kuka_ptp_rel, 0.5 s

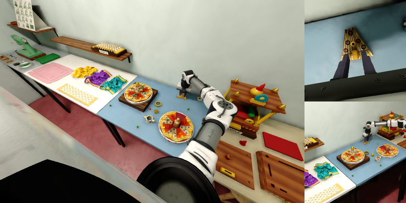R joints 21 86 -98 60 84 -73 -141, 923 101 833, 18 0 -98, 3 -100 0, 29. Torso joints 662. Base. Camera 240 37 1451, 59 31 -74, 47 -88 0

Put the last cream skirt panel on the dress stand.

PTP_REL {A1 -0.14, A2 -0.67, A3 -0.12, A4 -0.35, A5 -0.48, A6 0.44, A7 -0.06}
GRIP(0.0)
